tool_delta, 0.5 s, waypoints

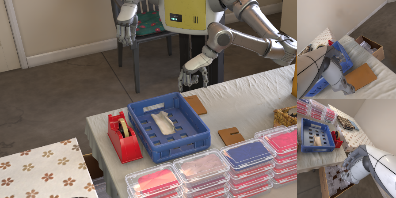R -130 789 1693, 0 100 0, -43 0 -90, 17, tips 16 34 134, 25 67 135, 6 67 136, -11 68 132. L 109 934 1536, -1 100 0, 97 1 26, 57, tips 10 -1 133, 16 -102 135, 7 -47 81, -11 -44 71. Camera 1030, -4 54 84, 100 7 0

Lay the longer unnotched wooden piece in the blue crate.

R500500500500500500501t500500500 L501501586500500500499t500500500i500500500m500500500r500500500
